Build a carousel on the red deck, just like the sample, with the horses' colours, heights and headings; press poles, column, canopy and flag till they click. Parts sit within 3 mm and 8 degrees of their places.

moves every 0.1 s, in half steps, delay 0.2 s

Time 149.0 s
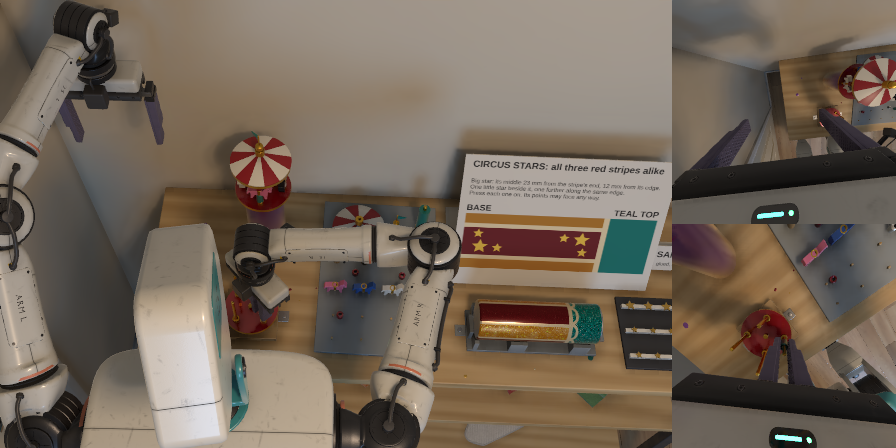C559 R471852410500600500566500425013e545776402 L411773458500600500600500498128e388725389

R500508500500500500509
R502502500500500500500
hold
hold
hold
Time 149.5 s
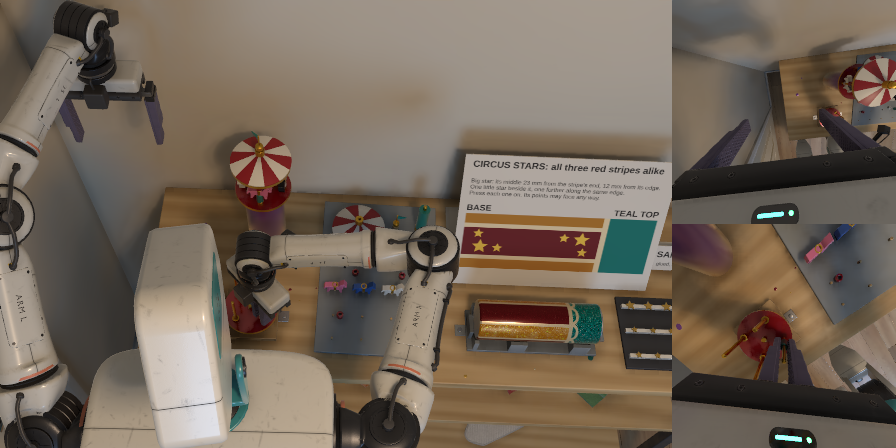C559 R471855410500600500566500425013e545777402 L411773458500600500600500498128e388725389

hold
hold
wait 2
R500494500
R500484500
R500460500
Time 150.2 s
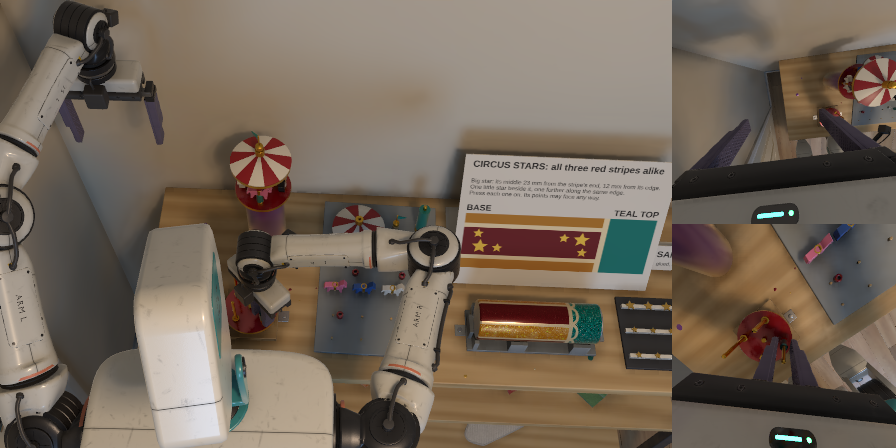C559 R471855410500600500566500425022e545777402 L411773458500600500600500498128e388725389

R498438500500500500504
R500430500
R500434500
R504454500
R510476501
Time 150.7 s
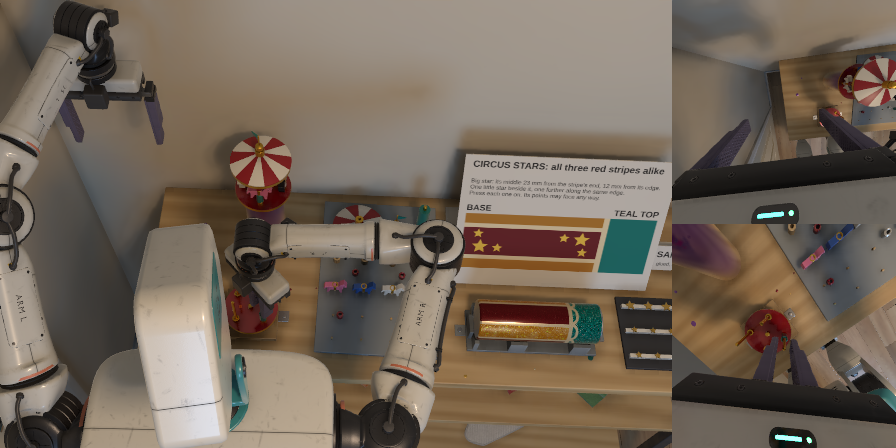C559 R471841410500600501566501425026e546770402 L411773458500600500600500498128e388725389

R532492503500506500500
R556500505500510500500
R580510508500512500500
R596520509498514500500
R604528508498516500500
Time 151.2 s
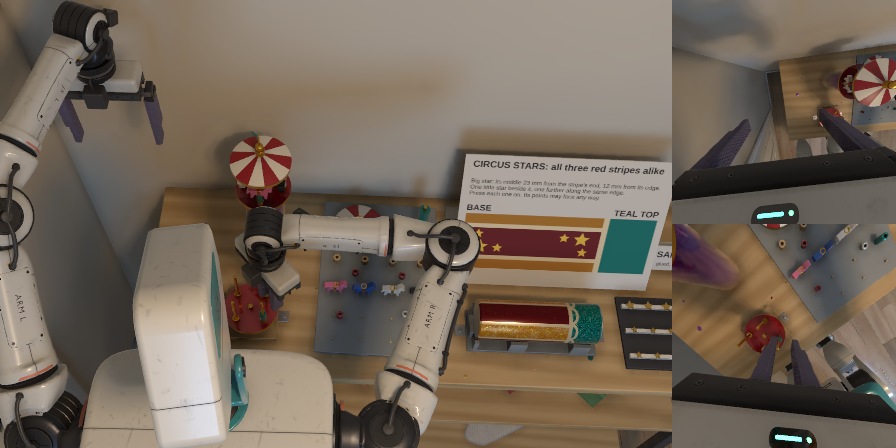C559 R480836411499600501562501422026e557769397 L411773458500600500600500498128e388725389

R604532508500516498500
R602534510500516498500e574512441
R602534510500516498500e566508438
R602534510500516500500
R604534508500516500500
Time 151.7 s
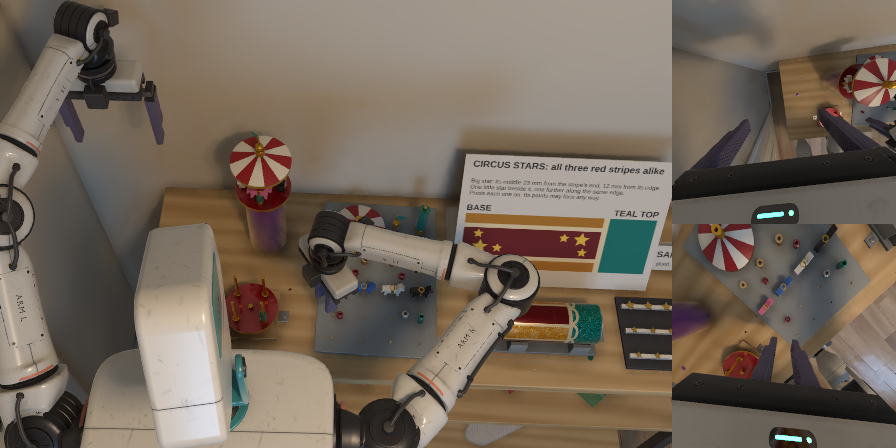C559 R508844413499600500550501413026e579773381 L411773458500600500600500498128e388725389

R604534508500516498500
R600534510500516498500
R588534509500514498500
R570534507500512500500
R542530504
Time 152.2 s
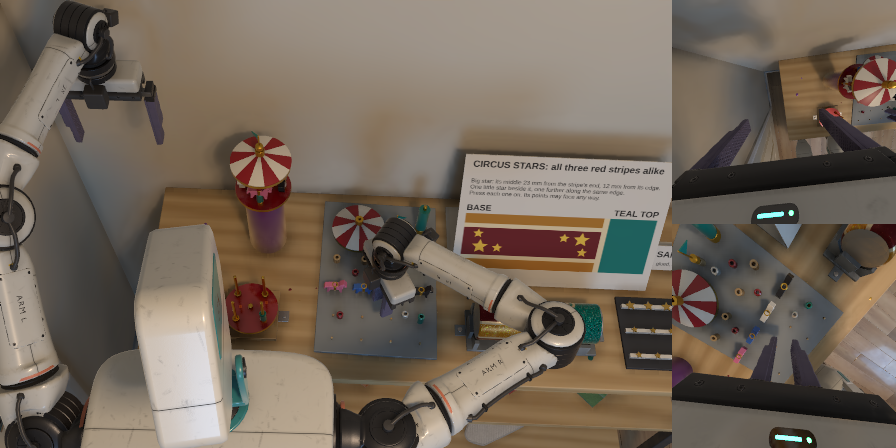C559 R535854415499600500536501407026e591777364 L411773458500600500600500498128e388726389

R518526502
R506518501
R502510502500502498500
hold
hold
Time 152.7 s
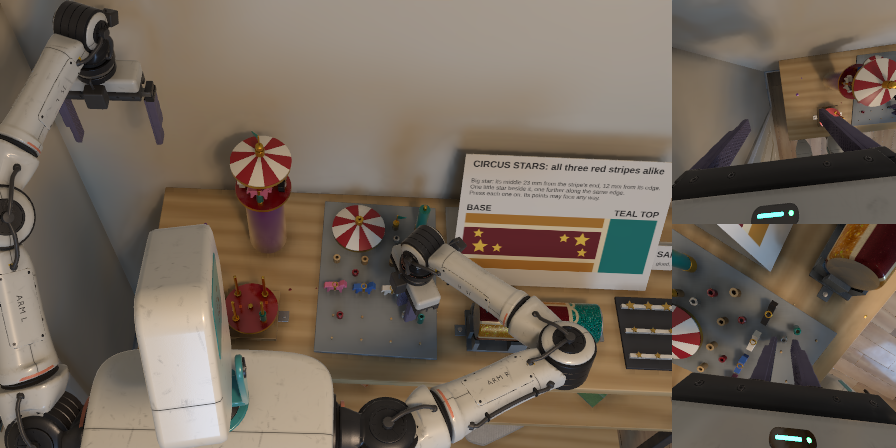C559 R543861416499600500532500405026e593779361 L411773458500600500600500498128e388726389

hold
R500500500
R500504502
R500518502
R500528500
R500526500
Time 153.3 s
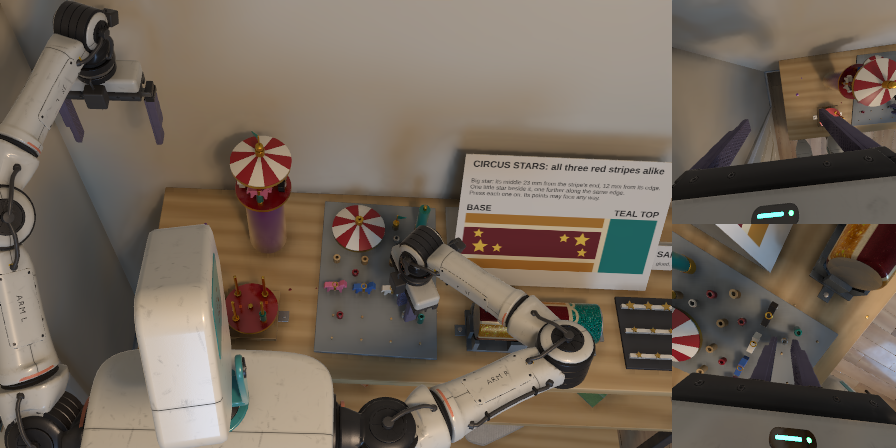C559 R543863416500600500532500405026e592779362 L411773458500600500600500498128e388726389

R500518502
R500510500
hold
hold
R500500500500500500474
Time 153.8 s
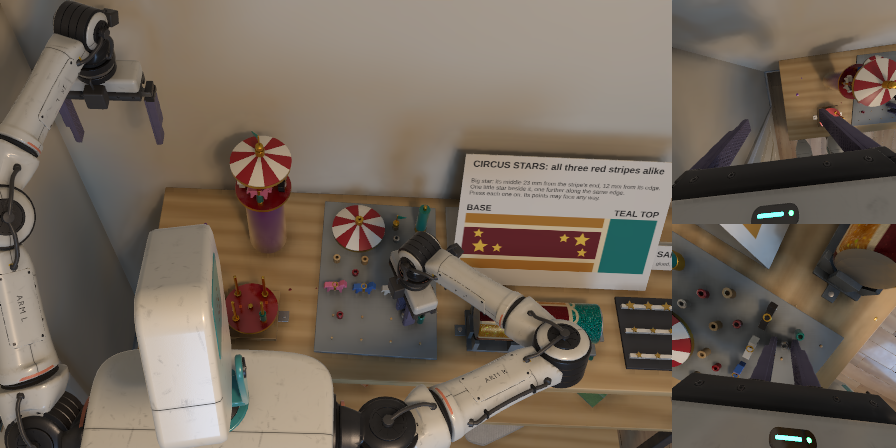C559 R543867416500600500532500405026e592781362 L411773458500600500600500498128e388726389

hold
hold
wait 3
R500492500
R500482500
R498460500e502480498
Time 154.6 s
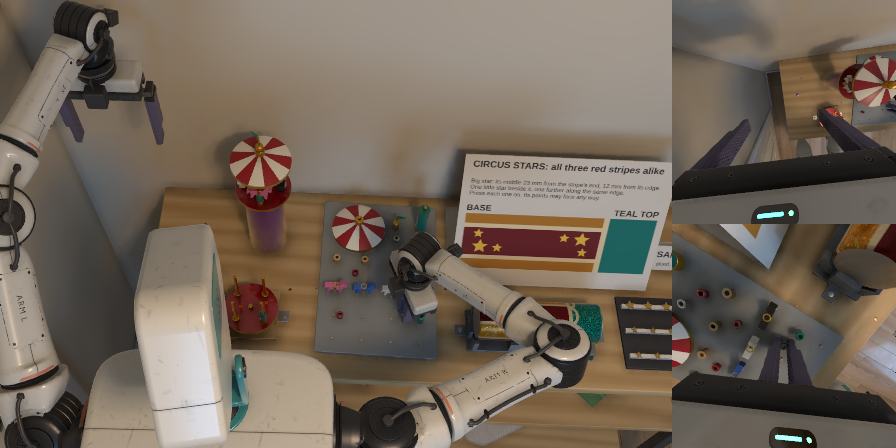C559 R544867416500600500532500405012e592781362 L411773458500600500600500498128e388726389

R494438499500498500500
R478422502500492500500
R455414504498484500500
R425414509498476500500
R403422511498470500500
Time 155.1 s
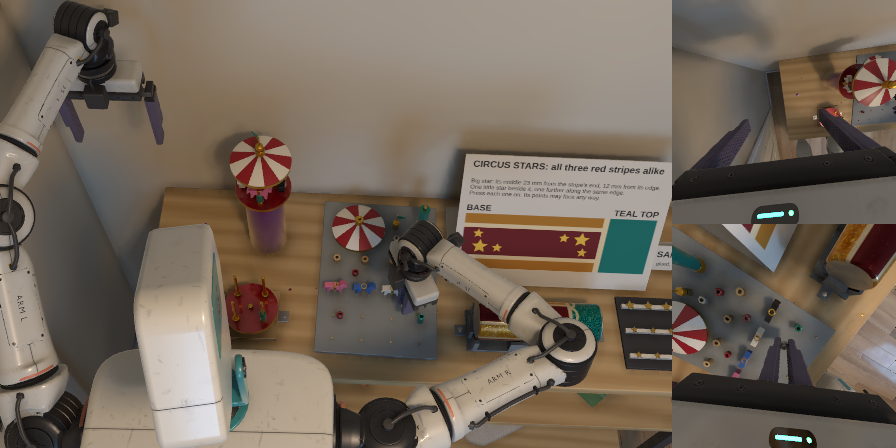C559 R540852417500600501536501407012e591775364 L411773458500600500600500498128e388725389

R391442509500466500500e442470579
R389464509500466500500
R388484511500466500500
R388496511500466502500
R386500511500464502500
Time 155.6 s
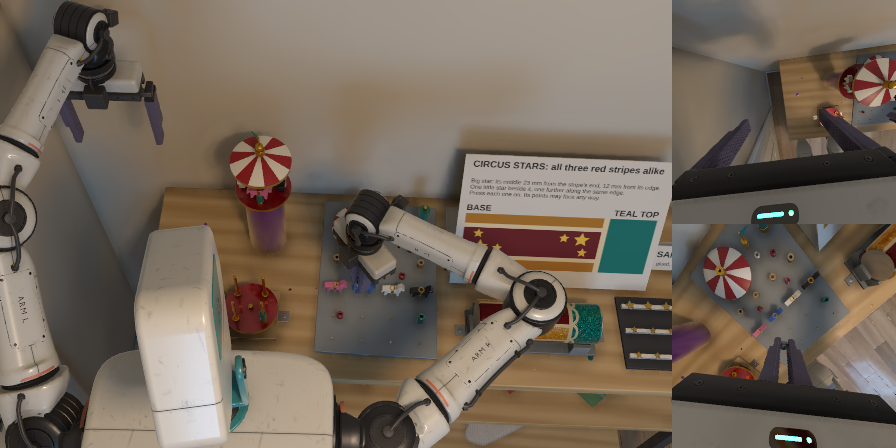C559 R513835419501600500562499421012e575769385 L411773458500600500600500498128e389726389

R388500511502464502500
R391500509502466502500
R395502510502468502500
R415502508500474502500
R441500506500482502500
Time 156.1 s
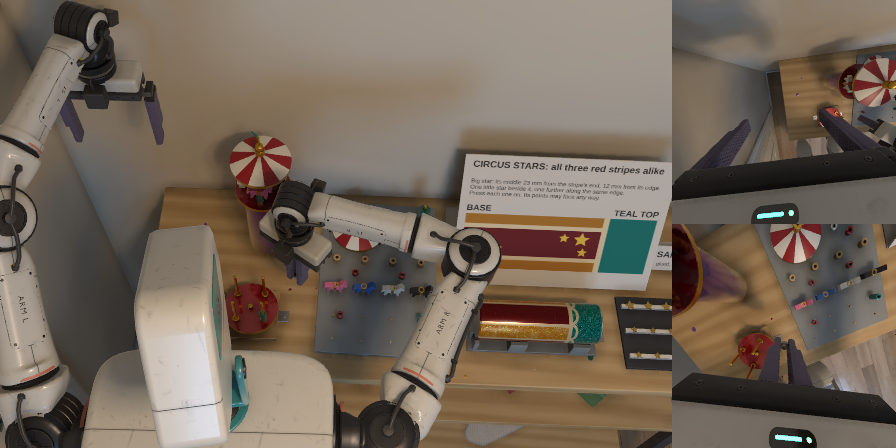C559 R482835422500600500584499446012e551769400 L411773458500600500600500498128e389726389

R470500503502490502500
R490500501
hold
hold
hold
